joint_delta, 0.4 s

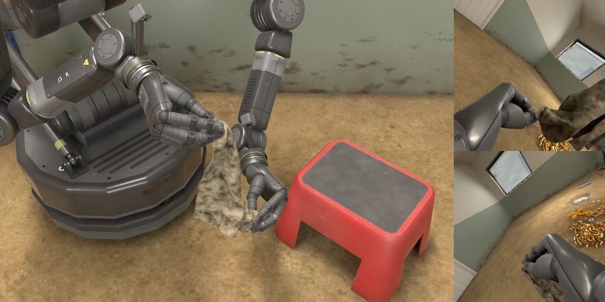R joints 26 12 -43 132 -47 -67 125, 542 -57 615, 78 55 -31, 58 -82 -1, 0, tips 14 43 125, 22 50 126, 6 51 126, -12 47 122, -28 49 109. L joints 62 21 -97 65 92 49 53, 587 -9 368, 37 -92 -9, -93 -37 0, 0, tips 13 -44 124, 21 -49 125, 4 -49 127, -13 -47 122, -27 -49 110. Torso joints 18. Camera 967 -396 1103, -54 46 -71, 67 74 -3

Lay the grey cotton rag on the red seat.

Rt507543474i497474487m499486492r500500500l500501500 L500500500500500500500535t502526501i499476501m501479498r499476501l498475500
